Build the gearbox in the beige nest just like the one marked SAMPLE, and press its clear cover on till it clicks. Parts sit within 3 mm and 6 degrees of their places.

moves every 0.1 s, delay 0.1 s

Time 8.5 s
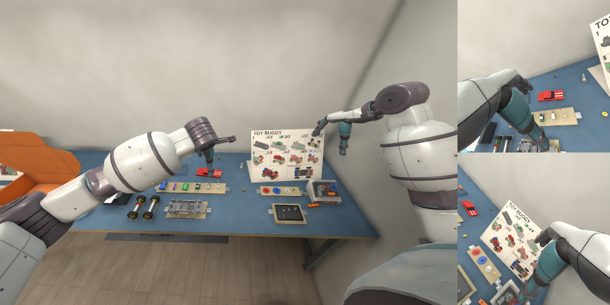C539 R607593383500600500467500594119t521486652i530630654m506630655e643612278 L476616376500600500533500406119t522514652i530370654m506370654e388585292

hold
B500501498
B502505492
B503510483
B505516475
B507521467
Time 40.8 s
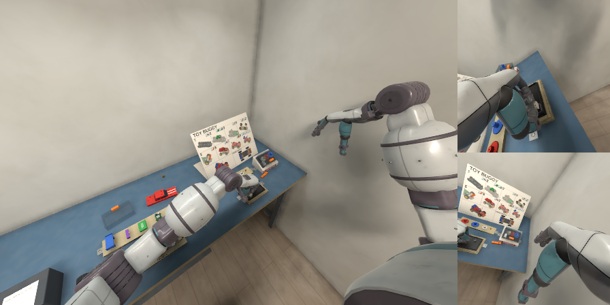C539 R607592383499600500467500594119t521486652i530630654m506630655e643612278 L528669372506600508424510435004t524461633i527427636m509445581e422631275

L500505500
L500500500500500500500
hold
hold
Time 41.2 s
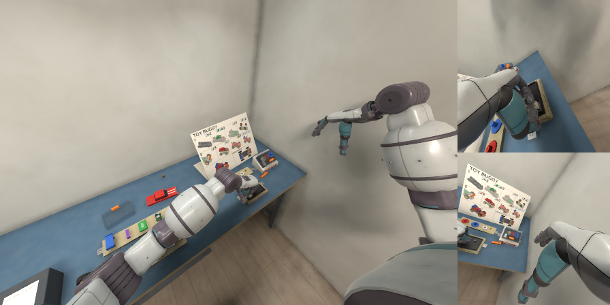C539 R607592383500600500467500594119t521486652i530630654m506630655e643612279 L528670372506599509424510435004t524461633i527427636m509445581e422632275

hold
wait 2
L500500500
L499497500
L499494500
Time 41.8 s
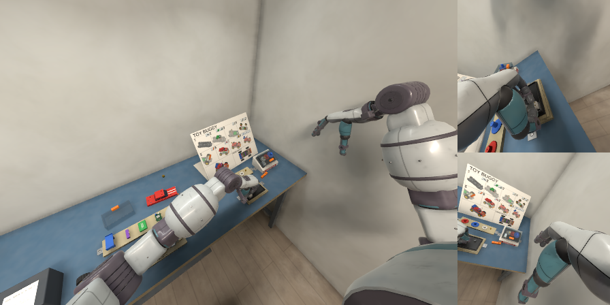C539 R607592383499600500467500594119t521486652i530630654m506630655e643612278 L528670372506599509424510435004t524461633i527427636m509445581e422632275

L499494500
hold
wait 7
L501501500
L501502500500501500500
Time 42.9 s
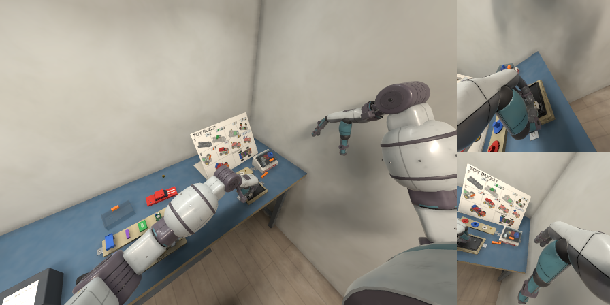C539 R607592383500600500467500594119t521486652i530630654m506630655e643612278 L528668372506599509424510435004t524461633i527427636m509445581e422631275

L501503499
L500504500
L500506500
L500505500
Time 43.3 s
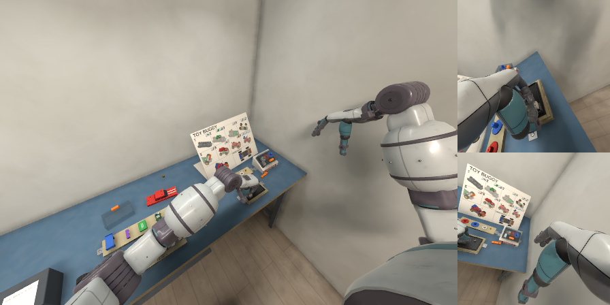C539 R607592383500600500467500594119t521486652i530630654m506630655e643612278 L528670372506599508424510436004t524461633i527427636m509445581e422632275

L500504500
L500500500
Lt501498501i500504498
hold
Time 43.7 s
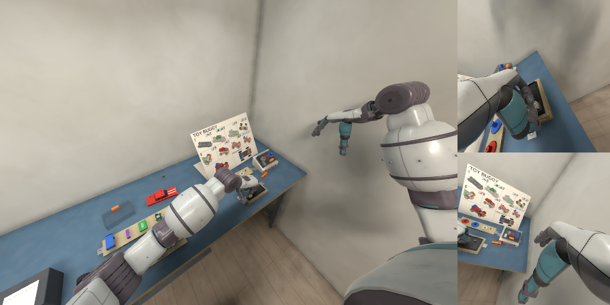C539 R607592383500600500467500594119t521486652i530630654m506630655e643612279 L528670372506599508424510436004t524461632i527427636m509445581e422632275

hold
hold
hold
Lt500498500i500502499
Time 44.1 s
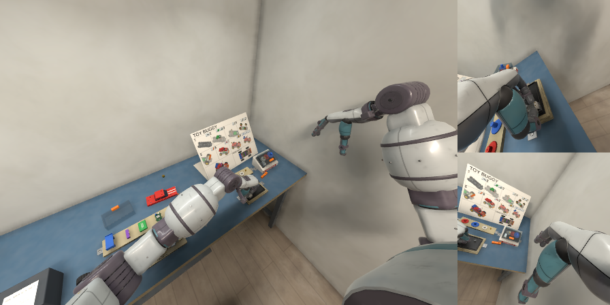C539 R607592383500600500467500594119t521486652i530630654m506630655e643612279 L528670372506599508424510436005t525461633i527427635m509445581e422632275

Lt500499500i500501500
Lt500501500i500499500
hold
Lt500502500i500499499
Lt500502500i500499499
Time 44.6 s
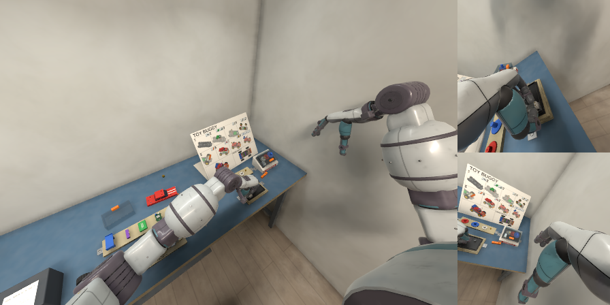C539 R607592383499600500467500594119t521486652i530630654m506630655e643612278 L528670372506599508424510436006t524462633i527426636m509445581e422632275

Lt500506501i499495500
Lt500507501i499493500m500501505
Li499495500m500500507
Lt500504500m500501509
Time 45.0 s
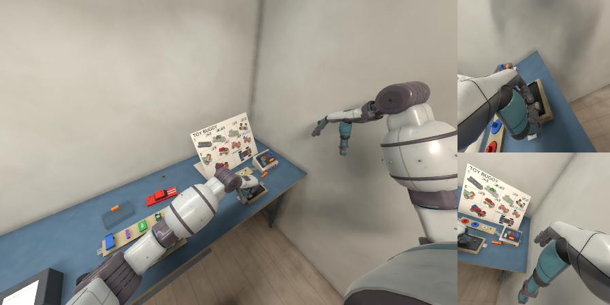C539 R607592383499600500467500594119t521486652i530630654m506630655e643612278 L528670372506599508424510436012t524466633i526421635m509445582e422632275

L500498500t500501500m500500507
L500493500t500497500
L500487503500498501500t500496500m500499503
L500481507500494501500
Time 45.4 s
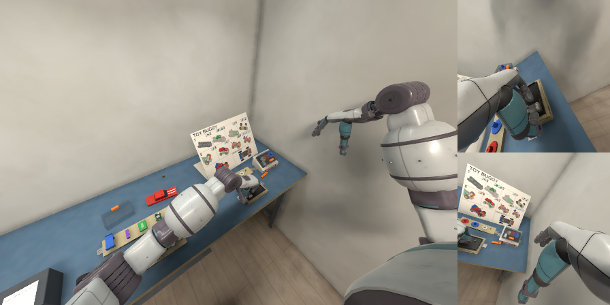C539 R607592383499600500467500594119t521486652i530630654m506630655e643611278 L528669372506599509424510436014t524468634i526419635m509446592e422631275

L500479514500487500500m500500501
L500484520499478500500t500499500
L500491524499471500500
L501495525500468500500
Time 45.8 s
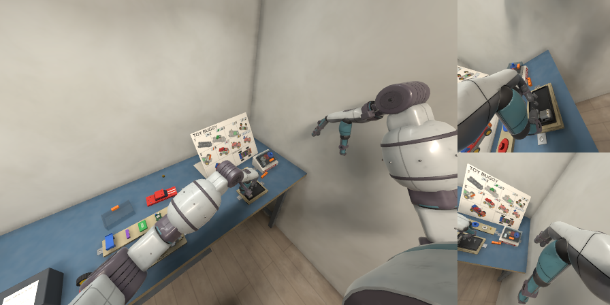C539 R607592383500600500467500594119t521486652i530630654m506630655e643612278 L528661378504600508441509420012t524465633i526419635m509446593e430633277

L500497526500467500500e537505504
L500499526500467501500e528493515
L500499526500467501500e518480527
L500500526500467501500e514471534
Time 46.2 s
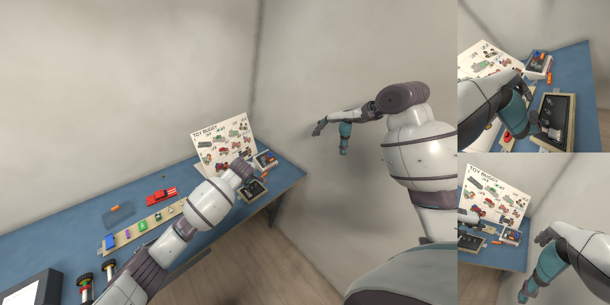C539 R607592383500600500467500594119t521486652i530630654m506630655e643611279 L527661387501600508477508403012t524465633i526419635m509446593e440633279

L499501527500467500500e516465536
L500503527500467500500e521462537
L500504526500470501500e524463533
L500507523500477501500e525469526
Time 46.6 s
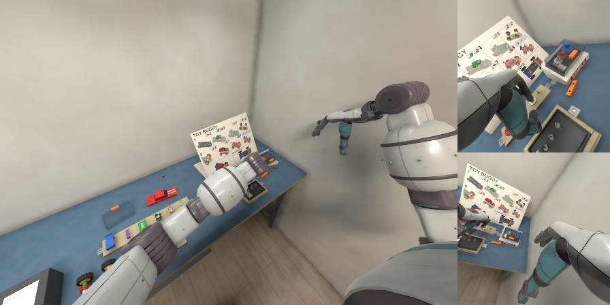C539 R607592383500600500467500594119t521486652i530630654m506630655e643611279 L527661398499600507524507403012t524465633i526419635m509446593e447620293

L499507519501485501500e519477518
L499508511501492500500e509485510
L499507504e502493505
hold
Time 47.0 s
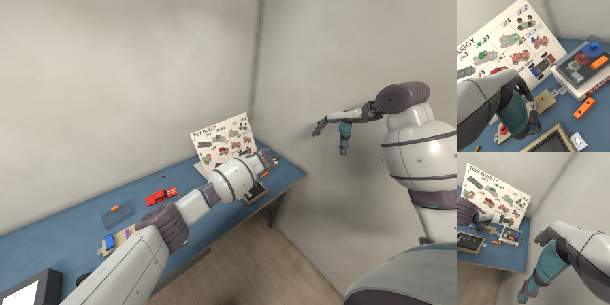C539 R607593383500600500467500594119t521486652i530630654m506630655e643611278 L527664406496600506547507412012t524465633i526419635m509446593e455610301

hold
hold
hold
hold
hold
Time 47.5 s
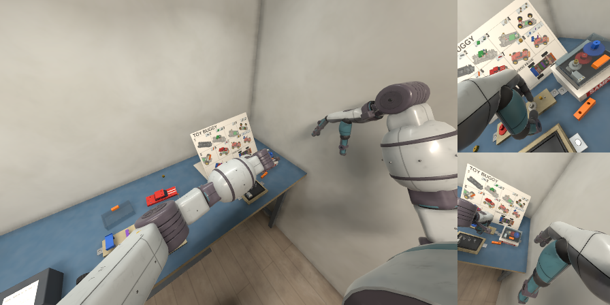C539 R607592383499600500467500594119t521486652i530630654m506630655e643612278 L527665406497600507547507412012t524465633i526419635m509446593e455609302

hold
L496501502t500498500i501503500e497496503
L491502505t500499499i500501499e492492505
L485504509t500497499i500503499m500500497e488489507
L482508509499500500500t500498500i500501500m499500500e486487508
L486512507t500501500m500500501e489487508
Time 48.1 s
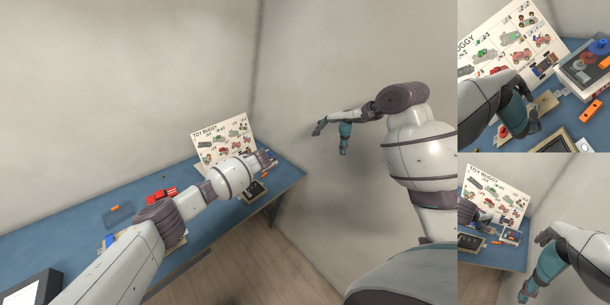C539 R607593383499600500467500594119t521486652i530630654m506630655e643612279 L523666408496600507547508412009t524463633i526421634m509446592e452606303

L493514504t500499499i500502499m500500498e493488507
L498513501t500499500i500500501m500500501e497491505
L499508500t500499500i500501500m500500499e498494503
L500503500i500499501m500500502e499496502
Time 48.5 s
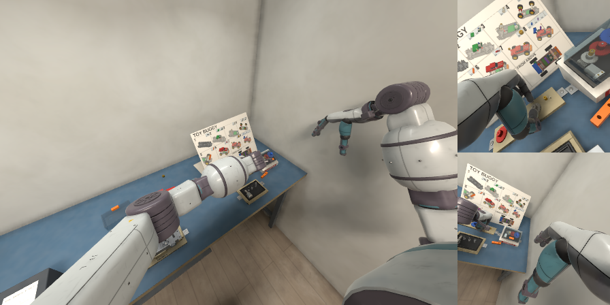C539 R607592383500600500467500594119t521486652i530630654m506630655e643611278 L520671410496600506547507412007t524462632i526423634m508446591e449601306

hold
hold
hold
Lt500497500i500503500
L501501500t499495500i500505500
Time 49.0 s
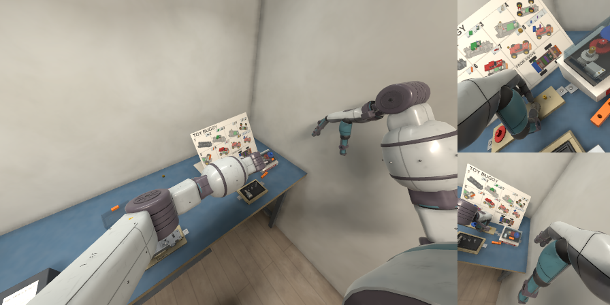C539 R607592383499600500467500594119t521486652i530630654m506630655e643611278 L520672410496600506547507412007t524462633i526422635m508446593e449600307

Lt500496500
Lt500497500i501505500
Lt500498500i500505500
Lt500498500i501505500
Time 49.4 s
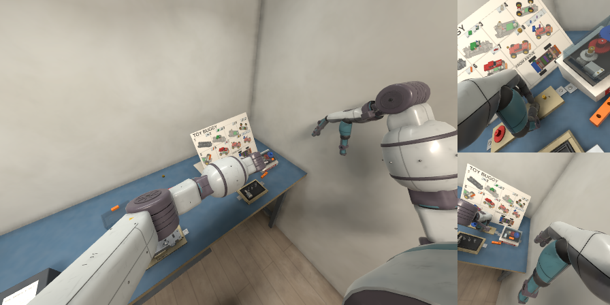C539 R607592383499600500467500594119t521486652i530630654m506630655e643611278 L520672410496600506547507412001t524458633i527427635m508446593e449600307

Lt500501500i500501499
Lt500500499i500501498m500500497
Lm500501496
Lt500497499i500503499
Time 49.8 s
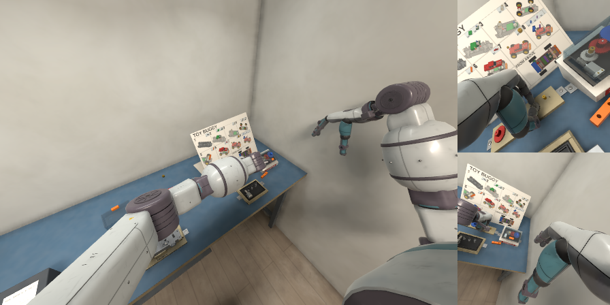C539 R607592383500600500467500594119t521486652i530630654m506630655e643611278 L520672410496600506547507412000t524458633i527429635m508446590e449600307

Lm500500496
hold
Lm500500497
Lm500499497
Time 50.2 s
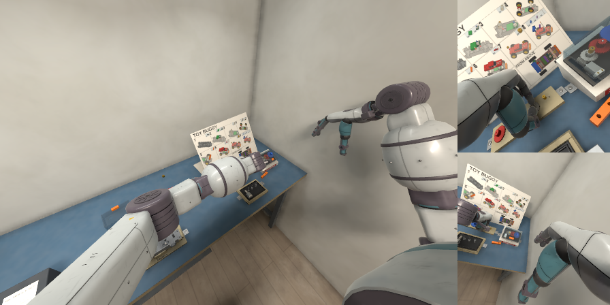C539 R607592383500600500467500594119t521486652i530630654m506630655e643611278 L520672410496600506547507412000t524457633i527429635m509446587e449600307

hold
hold
L500496500
L500491500
L500485499
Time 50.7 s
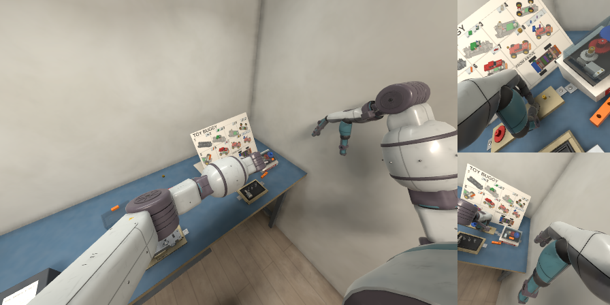C539 R607592383499600500467500594119t521486652i530630654m506630655e643611278 L520671410496600506547507412000t524457633i527429635m509445584e448600307

L501480495500498500500
L503475485500494500500
L507475473500490500500e496498500
L509482460499487500500e498496501
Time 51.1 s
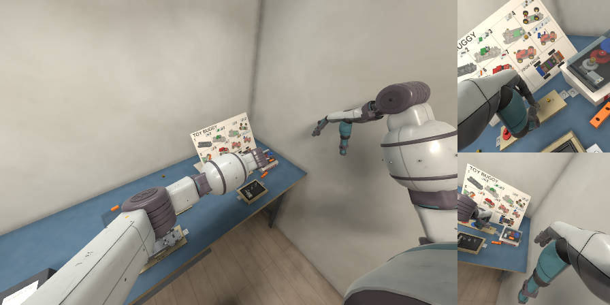C539 R607592383499600500467500594119t521486652i530630654m506630655e643611278 L521662406497600506552507415000t524457633i527429635m509445584e446599307

L511491453499485501500e500497502
L510498454499485501500e504503499
L509503458498487501500e508511495
L507503467498491501500e507511494
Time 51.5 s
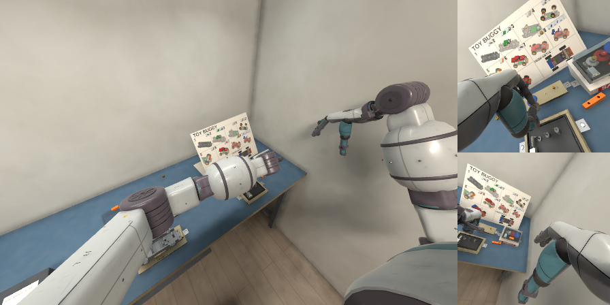C539 R607593383499600500467500594119t521486652i530630654m506630655e643612278 L524659390496600506566507425000t524457633i527429635m509445584e446599307

L506506474498494501500e506510494
L503508485
L502507493
hold
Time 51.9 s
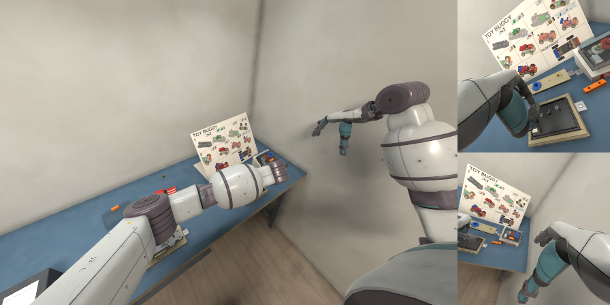C539 R607592383499600500467500594119t521486652i530630654m506630655e643612279 L526661379495600505573507432000t524457633i527429635m509445584e447604305

hold
hold
hold
hold
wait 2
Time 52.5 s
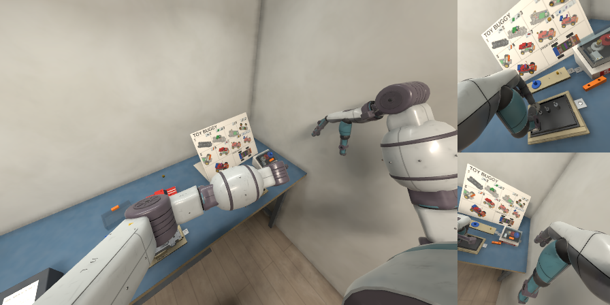C539 R607592383500600500467500594119t521486652i530630654m506630655e643612278 L527662378495600504573507432000t524457633i527429635m509445584e448604304

L501501500
L501503500
L501505499
L500506500
L500506500
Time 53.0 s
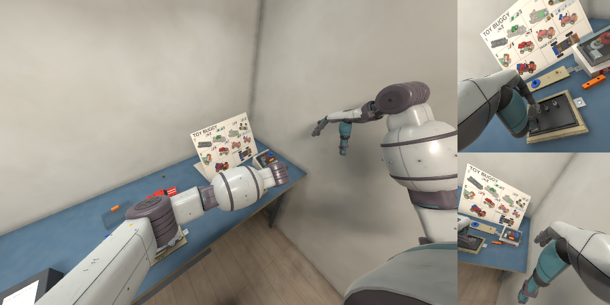C539 R607592383500600500467500594119t521486652i530630654m506630655e643612278 L527664378494600504573507432000t524457633i527429635m509445584e448605304

L500506501
L500506501
L500506500
L500506500
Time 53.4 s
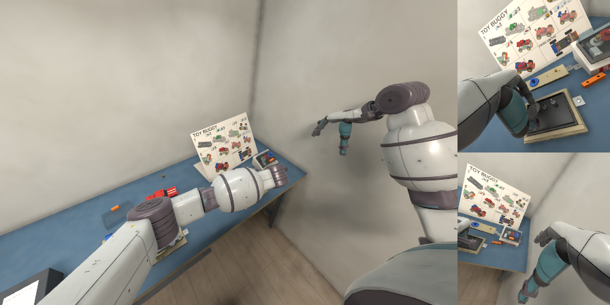C539 R607592383500600500467500594119t521486652i530630654m506630655e643612278 L527666378494600504573507432000t524457633i527429635m509445584e449606304

L500506500
L500506500
L500506500
L500505500
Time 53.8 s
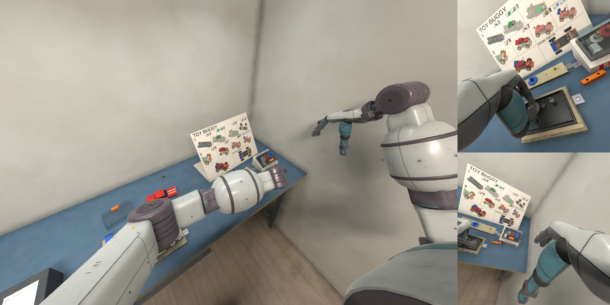C539 R607592383500600500467500594119t521486652i530630654m506630655e643612278 L527669378494600504573507432000t524457633i527429635m509445584e449607303

hold
hold
Lt501498499
hold
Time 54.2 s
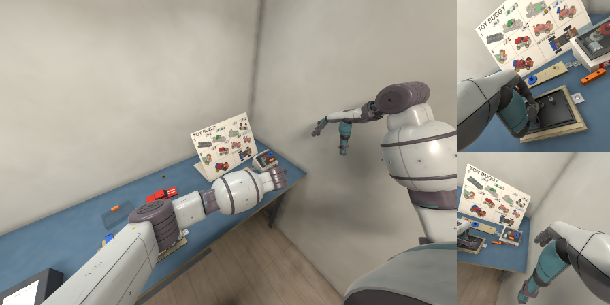C539 R607592383500600500467500594119t521486652i530630654m506630655e643612278 L527669378494600504573507432000t524457633i527429635m509445584e449607303

Lt501499500i500501500
L500501500t499500500i500501500
Lt500501500i500499500
L500500500
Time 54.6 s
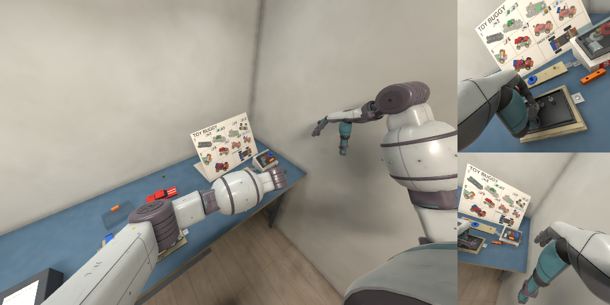C539 R607592383500600500467500594119t521486652i530630654m506630655e643612278 L527669378495600504573507432001t524458633i527428635m509445584e449607303

Lt500501500i500498500
L500499500t500502500
L500496500t500506500i499495499
L500492500t500504500m500500501e497495503
L497486501t500502500i499496500m500501504e494492505
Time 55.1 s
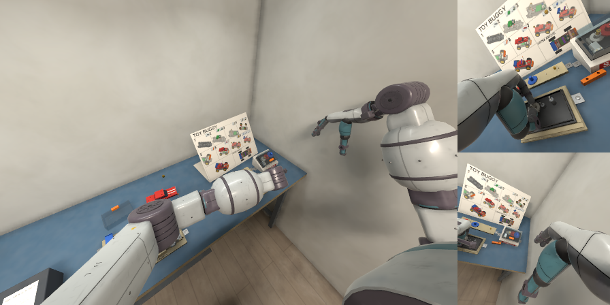C539 R607592383499600500467500594119t521486652i530630654m506630655e643612278 L527668378495600504573507432005t524461633i527425635m509445584e449607303

L492482504500501500500m500501506e489491505
L482483509500504500500m500500506e478490504
L468490515500509500500m500500504e464489501
L461498518500512500500m500500503e456490498
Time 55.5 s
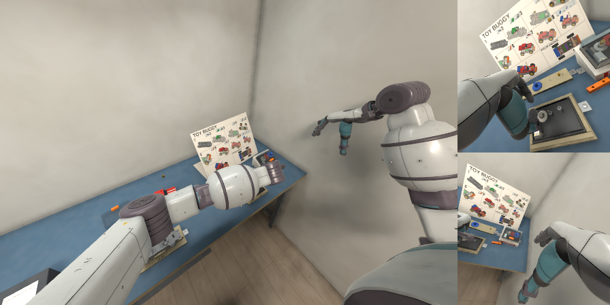C539 R607592383499600500467500594119t521486652i530630654m506630655e643612278 L520662382495600505568507427007t524462633i526422635m509446591e440603305

L462500519501513499500m500500502e457491497
L469503515501511499500e464494496
L475504512500508499500e473495496
L483505509500505499500
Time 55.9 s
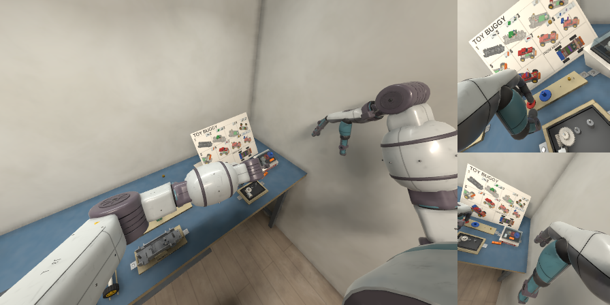C539 R607592383499600500467500594119t521486652i530630654m506630655e643612278 L507662388496600506556507418007t524462633i526422635m509446593e426599303

L490507505
L496506502
L498503501
hold
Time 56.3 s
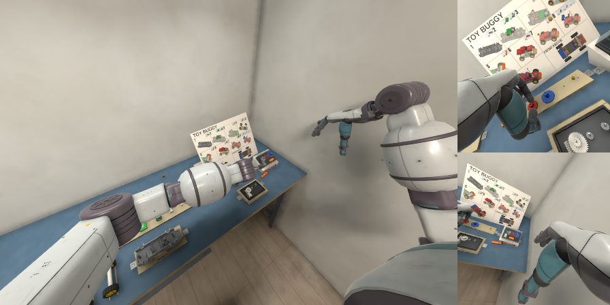C539 R607592383499600500467500594119t521486652i530630654m506630655e643612278 L504664390497600506555507417007t524462633i526422635m509446593e423600302

hold
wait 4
L496501502
L491502505
L484505508500500501500
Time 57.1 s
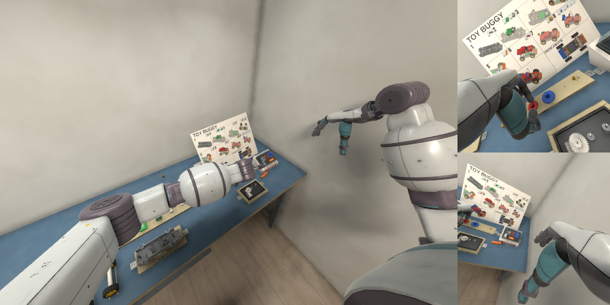C539 R607592383499600500467500594119t521486652i530630654m506630655e643612278 L503665390497600506555507417007t524462633i526422635m509446593e423600302

L481508509
L486513507
L493515503
L498513501e501502499
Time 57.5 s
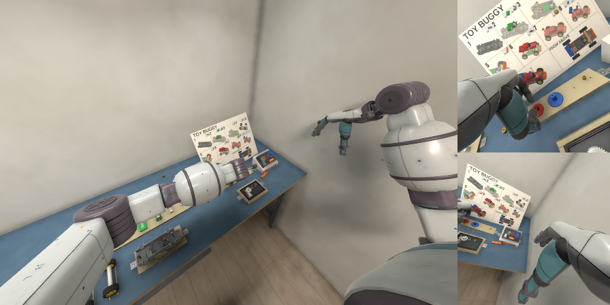C539 R607592383500600500467500594119t521486652i530630654m506630655e643612278 L497669393496600506555507417007t524462633i526422635m509446593e420601301

L499509501
hold
L500503499
hold
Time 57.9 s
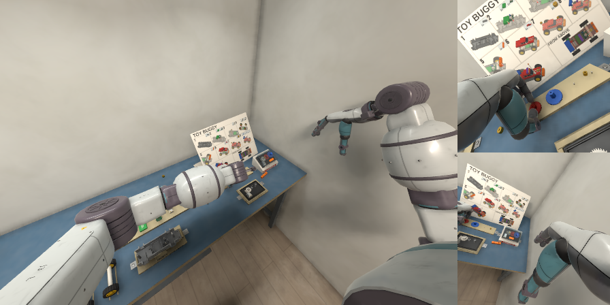C539 R607593383500600500467500594119t521486652i530630654m506630655e643612278 L496672394496600506555507417007t524462633i526422635m509446593e420601301

hold
Lt500498501i500502500
Lt500495500i500505500
Lt500495500
Lt500496500i500505500
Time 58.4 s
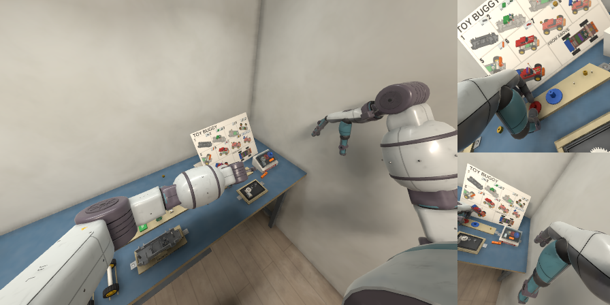C539 R607593383499600500467500594119t521486652i530630654m506630655e643612278 L496672394496600506555507417003t524459633i527425636m509446593e420601301

Lt500497500i500505500
Lt500502500i500505500
Lt500501499i500501499m500500499
Lt501499499i501501498m500500497
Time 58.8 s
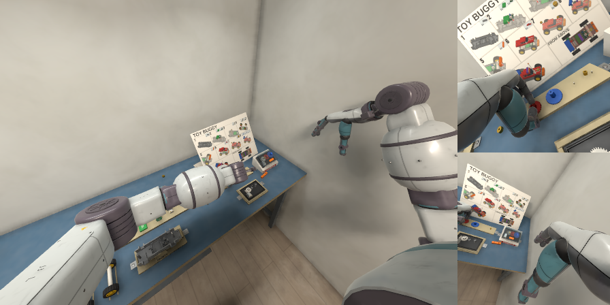C539 R607593383499600500467500594119t521486652i530630654m506630655e643612278 L496672394496600506555507417000t524457633i527429636m509446593e420601301

Lt501496499i501502498m500501496
Lm500500496
Lm500500496
Lm500500497
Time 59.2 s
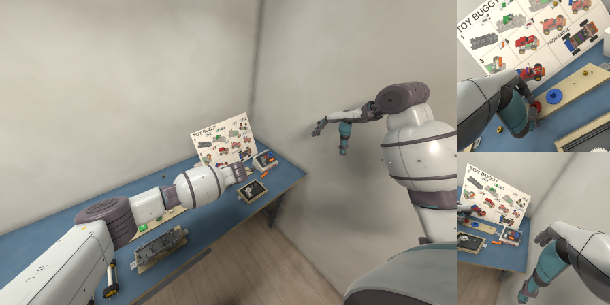C539 R607593383499600500467500594119t521486652i530630654m506630655e643612278 L496672393496600506555507417000t524457633i528429635m509446589e420601301

Lm500500497
Lm500499498
hold
L500499500
L500496500
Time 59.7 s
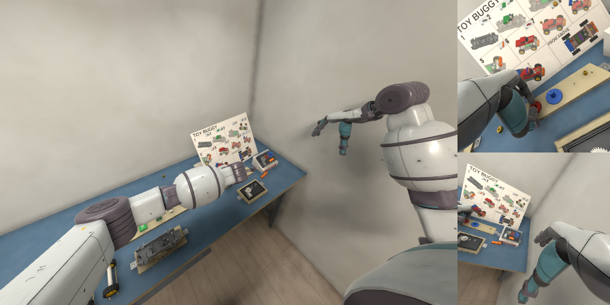C539 R607593383500600500467500594119t521486652i530630654m506630655e643612278 L496672393496600506555507417000t524457633i528429635m509445585e420601301

L501491500
L502483499
L506477498499501500500
L519475494499502500500e506490508
